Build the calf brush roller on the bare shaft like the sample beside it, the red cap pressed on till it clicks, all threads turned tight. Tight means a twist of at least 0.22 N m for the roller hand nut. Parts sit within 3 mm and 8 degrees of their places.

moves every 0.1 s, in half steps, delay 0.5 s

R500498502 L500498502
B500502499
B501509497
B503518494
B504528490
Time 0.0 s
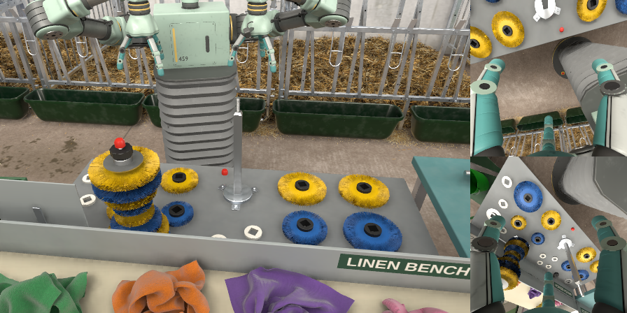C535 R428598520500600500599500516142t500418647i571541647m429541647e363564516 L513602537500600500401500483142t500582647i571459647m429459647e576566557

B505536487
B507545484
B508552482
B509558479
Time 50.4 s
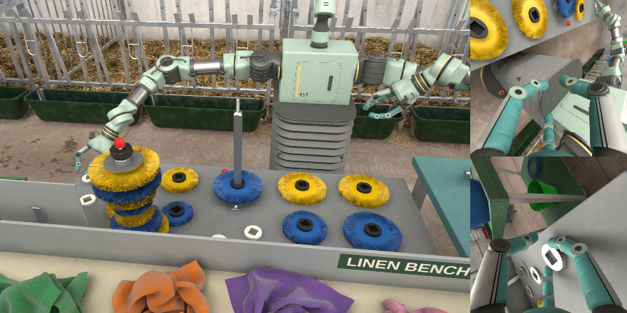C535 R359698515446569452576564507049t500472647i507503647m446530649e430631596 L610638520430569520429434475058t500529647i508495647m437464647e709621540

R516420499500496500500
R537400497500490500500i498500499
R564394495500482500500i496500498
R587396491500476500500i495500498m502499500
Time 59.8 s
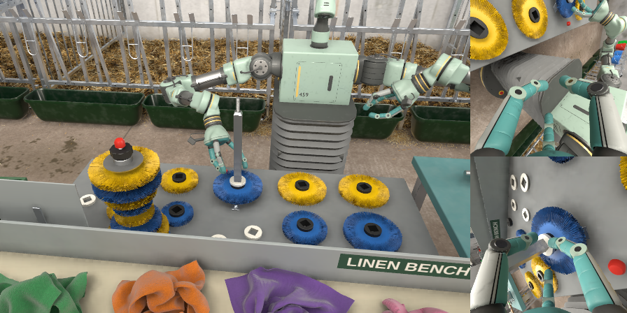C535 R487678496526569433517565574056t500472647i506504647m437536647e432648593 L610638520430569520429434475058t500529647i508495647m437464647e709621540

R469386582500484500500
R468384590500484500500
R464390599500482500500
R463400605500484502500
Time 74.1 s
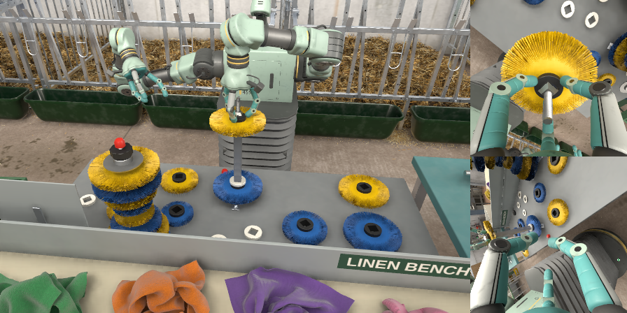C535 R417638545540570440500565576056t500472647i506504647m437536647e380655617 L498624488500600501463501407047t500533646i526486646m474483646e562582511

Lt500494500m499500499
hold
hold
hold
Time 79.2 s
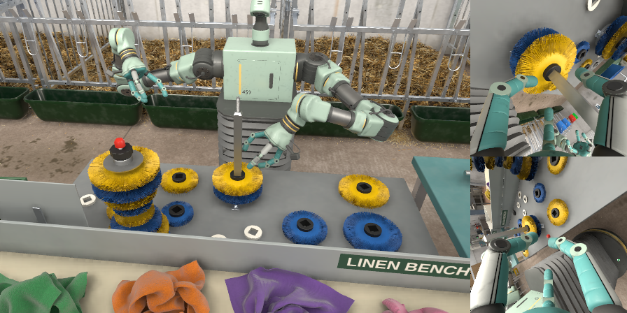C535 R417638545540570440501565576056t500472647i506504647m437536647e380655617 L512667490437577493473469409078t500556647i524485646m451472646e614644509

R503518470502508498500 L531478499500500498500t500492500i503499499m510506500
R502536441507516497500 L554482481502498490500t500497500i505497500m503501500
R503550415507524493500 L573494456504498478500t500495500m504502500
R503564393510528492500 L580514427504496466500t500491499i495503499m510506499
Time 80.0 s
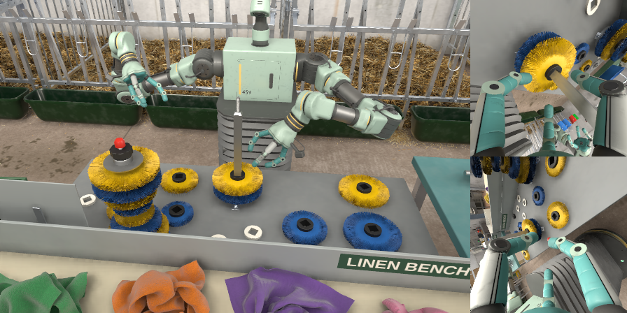C535 R417642539537570440505564577056t500472647i506504647m437536647e381659609 L517665488438578493473470409075t500548647i535480646m459476647e617643510

R544560380505522497500e502494411 L574550395506492452500i506497501
R555554384500516500500e513506395 L573550399506494452500m498499500
R567548384498514502500e526524379 L568548403506494454500
R580544382495508503500 L560542415505494460500
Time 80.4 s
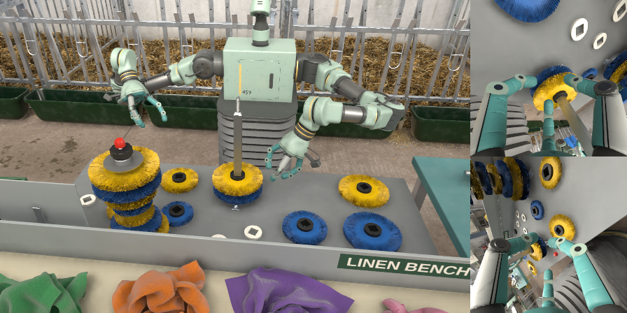C535 R417653520531572438520558579056t500472647i506504647m437536647e380660604 L530671474458590495469480407057t500539646i529483645m469482645e617634509

R588540384495506503500 L547530433504496468500
R594538385495504505500 L532516459502496480500
R596536385495504505500 L518506479
R595536387495502507500e572526379
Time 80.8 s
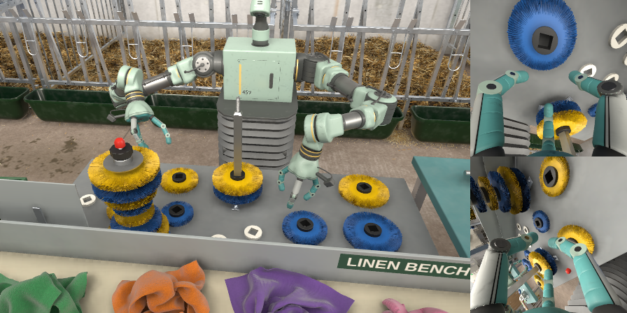C535 R423663501525574438530555578056t500472647i506504647m437536647e380658592 L542680457482598498469492405074t500545647i539478647m462478646e608627505

R595536387495502505500e569506386
R595536387495502507500e566494394
R593536387495502505500e565482398
R593538387493502505500e569476401
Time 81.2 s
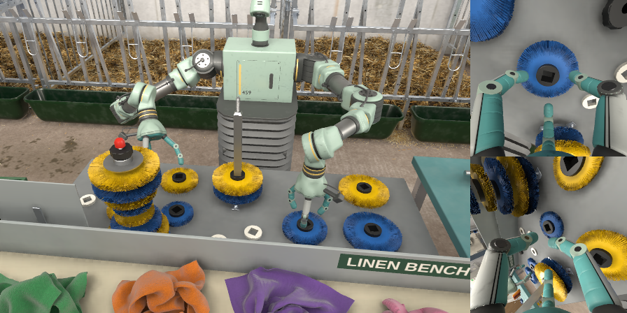C535 R436670483522573436532557576056t500472647i506504647m437536647e387663572 L549685447499600500471500404074t500545647i539478647m462477646e596624501

R591538386493502505500e570468405
R593538389493504505500e576462406
R591536388495504505500e586464408
R588536392495504505500e593464411
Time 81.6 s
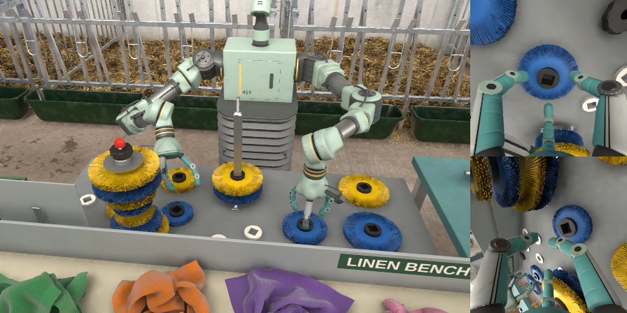C535 R450676465518573434531560574056t500472647i506504647m437536647e398665553 L550685446500600500471500404074t500545647i539478647m462477646e595624501

R584534395495502505500e596462418
R570530413495502503500e587470434
R555520433e574478450
R534512459498502502500e550486468
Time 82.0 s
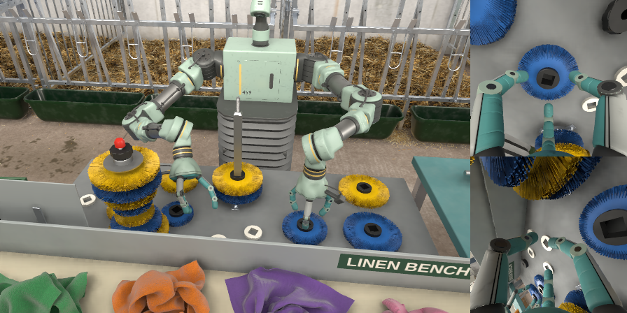C535 R465683447515571431530563572056t500472647i506504647m437536647e408661538 L550685446500600500471500404074t500545647i539478647m462477646e595624501

R518504479 L499498504
hold
hold
hold
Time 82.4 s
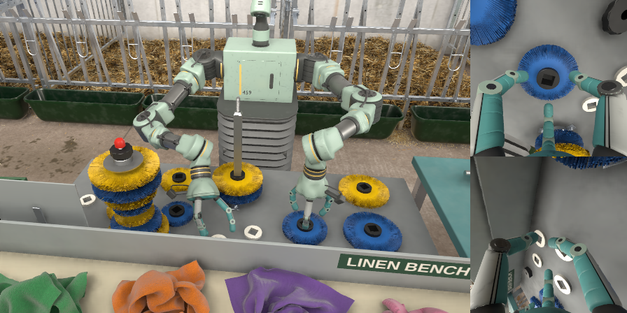C535 R477689430513570430529565570056t500472647i506504647m437536647e422655525 L550685446500600500471500404074t500545647i539478647m462477646e596624501

hold
hold
hold
hold
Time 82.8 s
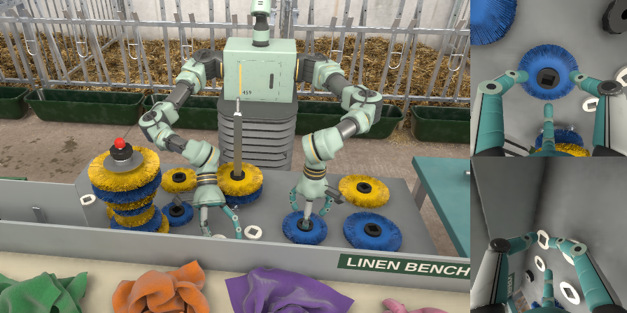C535 R481690426511570429529566569056t500472647i506504647m437536647e428653522 L550685446500600500471500404074t500545647i539478647m462477646e596624501

L497498504
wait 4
R502502488500500498500
R505510472501500496500
R511518451501500494500
R513526439499500494500
R513530439499500494500
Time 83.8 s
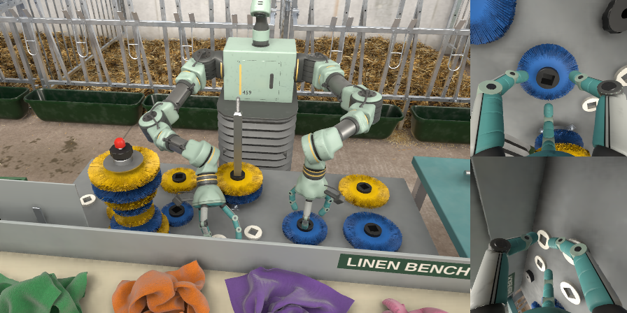C535 R481690426512570429529566569056t500472647i506504647m437536647e428653521 L550686446500600500471500404074t500545647i539478647m462477646e595624501

R510532447
R507530461
R505526472
R502516486
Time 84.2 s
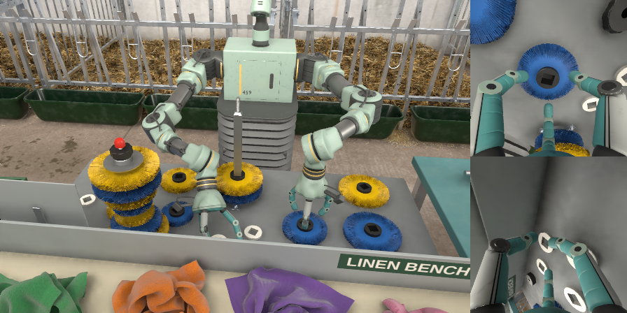C535 R481692421513570430531565570056t500472647i506504647m437536647e431653520 L549686446500600500471500404074t500545647i539478647m462477646e595624501

hold
Ri502501500
Ri502502500
hold
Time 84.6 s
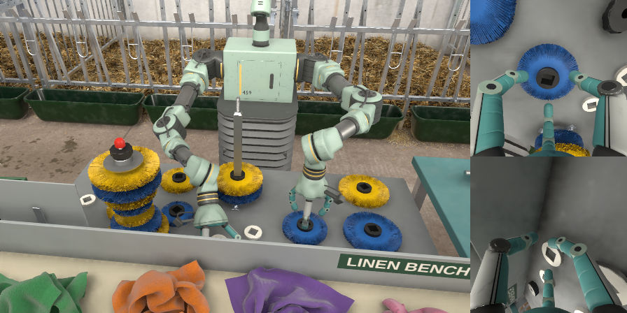C535 R483697413515569430532564570056t500472647i506504647m437536647e440655517 L550686446500600500471500404074t500545647i539478647m462477646e595624501

Ri503503502
Ri503504502m505498501
hold
R500498502500500498500i503504502
Ri503505502m505498501
Rm505498501
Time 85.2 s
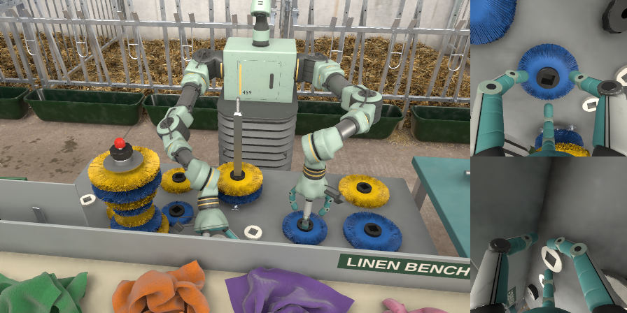C535 R483699411515569429532564570055t500472647i505502645m437536647e444656517 L550685446500600500471500404074t500545647i539478647m462477646e595624501

R499500504m504497501
Ri503503502m504497501
Rm504497501
Ri503503502m504497501
Ri503503502
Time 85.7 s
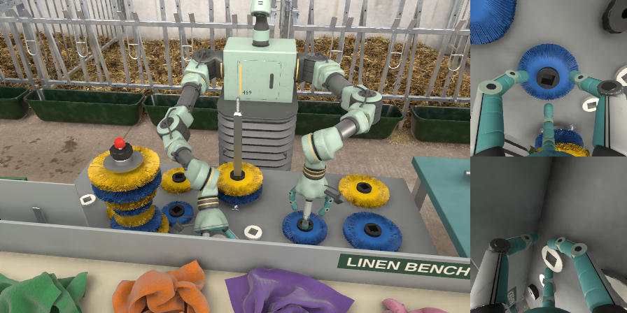C535 R483698411515569429532564570052t500472647i505504646m442534648e444656516 L550686446500600500471500404074t500545647i539478647m462477646e595624501

hold
Rm503498500
Ri503504502
hold
R497500504500500502500i502505502
R500500502499500506500
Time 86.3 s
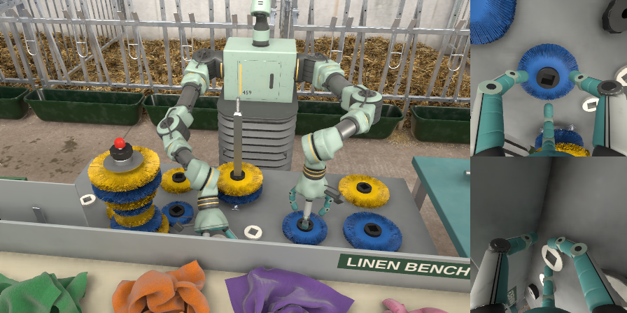C535 R484698411515569429532564570049t500472647i506503646m446531649e444656516 L550685446500600500471500404074t500545647i539478647m462477646e595624501

R500500502498500510500e511490494
R500500502498500510500
R500496502
R499484504
R499464504i502503501m503500500e497472493
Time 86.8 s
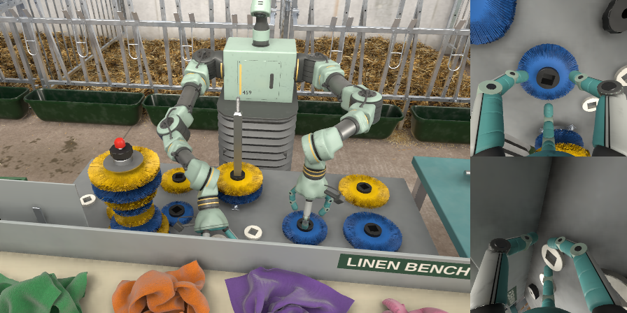C535 R484698411515569429532564570049t500472647i506503646m446530649e444656517 L550685446500600500471500404074t500545647i539478647m462477646e595624501

R500430512500496500500
R502398523500488500500i499500499m501499500
R502378543500476500500
R505372562502466500500m501500501
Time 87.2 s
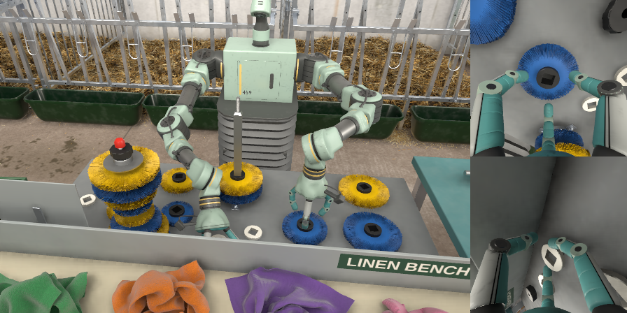C535 R484698411512569429529566569049t500472647i506504647m445529649e444654516 L550685446500600500471500404074t500545647i539478647m462477646e595624501

R505370576500458500500
R506370582500454498500
R507368585500450498500m502500500
R509368585500450498500
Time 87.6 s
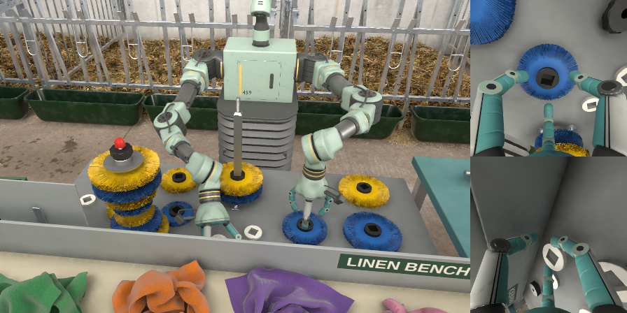C535 R484691412513569429528566570051t500472647i509507648m446530649e441649515 L550686446500600500471500404074t500545647i539478647m462477646e595624501

R509368585500448500500
R509368585500450500500
R508366583500448500500
R506364580500450500500
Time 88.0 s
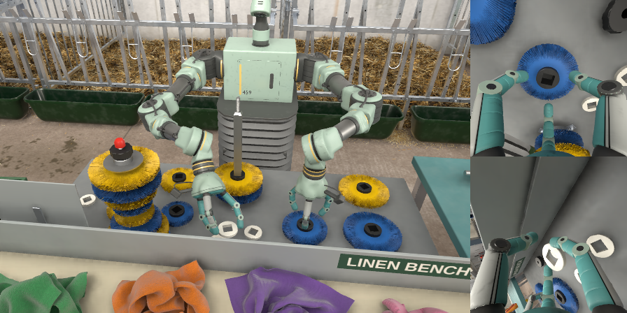C535 R485671422526569433514566574051t500472647i509506647m446530649e428639518 L550686446500600500471500404074t500545647i539478647m462477646e595624501

R503362576502448500500
R498360569502450500500
R493356560500448500500
R489356553500448500500
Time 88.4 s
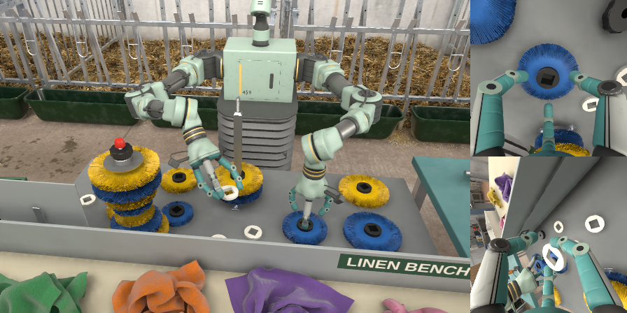C535 R487651435543569442494566575051t500472647i509506647m446531649e419629522 L550686446500600500471500404074t500545647i539478647m462477646e595624501

R487362552500448500500
R488376557500448498500
R493402572500450498500
R496430589500452500500
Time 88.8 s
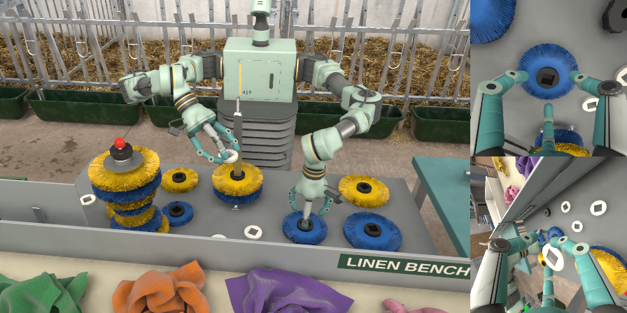C535 R487631447557570456474566571051t500472647i509506647m446531649e415617525 L549685446500600500471500404074t500545647i539478647m462477646e595624501

R502460604498454500500
R507482611498458500500
R509496599500464500500
R508502581500472500500
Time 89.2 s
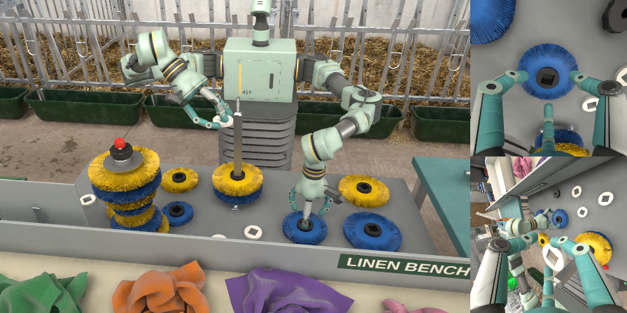C535 R486609456567570474455565561051t500472647i509506647m446531649e419603526 L549686446500600500471500404074t500545647i539478647m462477646e595624501

R505502550
hold
R502498511
hold
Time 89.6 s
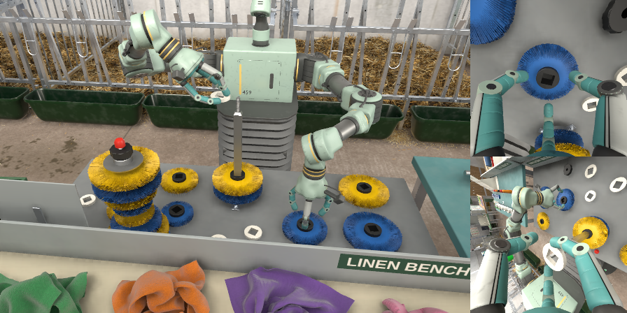C535 R486601470571569491442566548051t500472647i509506647m446531649e417598529 L550686446500600500471500404074t500545647i539478647m462477646e595624501

R501498504
hold
hold
hold
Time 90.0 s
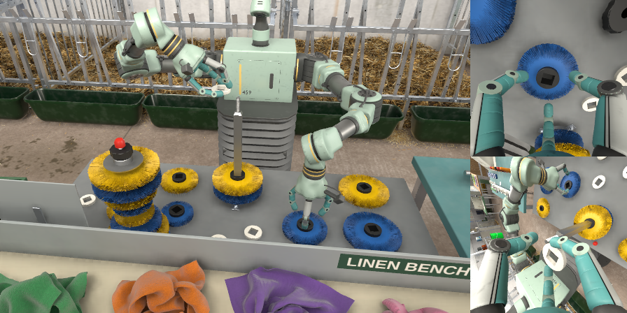C535 R487601481572569499437566540051t500472647i509506647m446531649e414600530 L549685446500600500471500404074t500545647i539478647m462477646e595624501

R518500501500496500500
R536504502500494500500
R563508501498490500500
R575516501496490501500
R567538502
R544560504
R520578504500498500500
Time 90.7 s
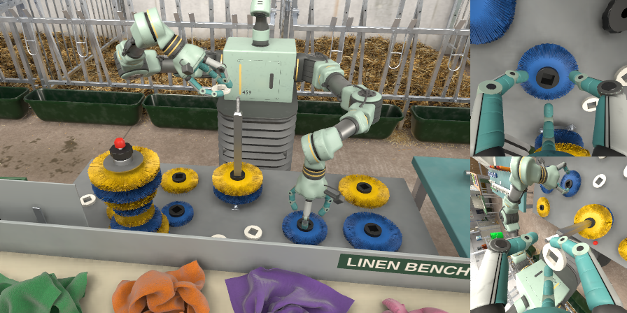C535 R487601481572569500436566540051t500472647i509506647m446531649e414600530 L549685446500600500471500404074t500545647i539478647m462477646e595624501

R506580503
R500570502
R499558504
R501552504
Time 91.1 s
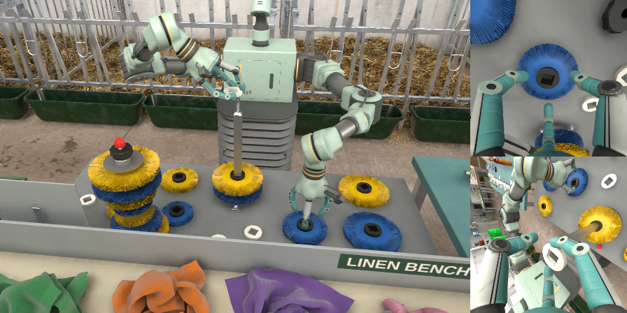C535 R497604481572570503434566536051t500472647i509506647m446531649e419601526 L550686446500600500471500404074t500545647i539478647m462477646e595624501

R501560504
R502584502
R500610502
R500632502
